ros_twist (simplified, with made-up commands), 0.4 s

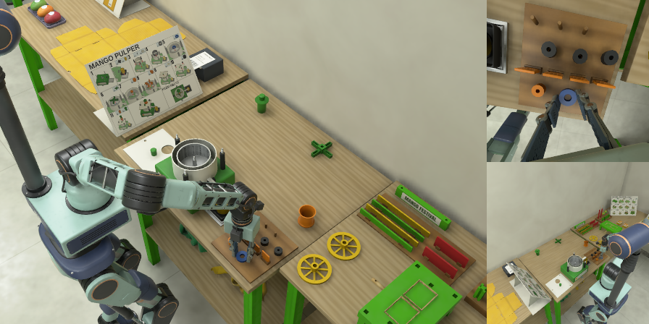R 335 -351 811, 0 0 -100, 44 -90 0, 38. Base. Camera -288 -1111 2264, 44 53 -72, 77 -64 0

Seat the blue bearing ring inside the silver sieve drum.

twist: {linear: {x: 0.008, y: 0.035, z: 0.100}, angular: {x: 0.00, y: 0.00, z: 0.00}}
gripper: {position: 0.028}
cmd_vel: {linear: {x: 0.000, y: 0.000}, angular: {z: 0.000}}
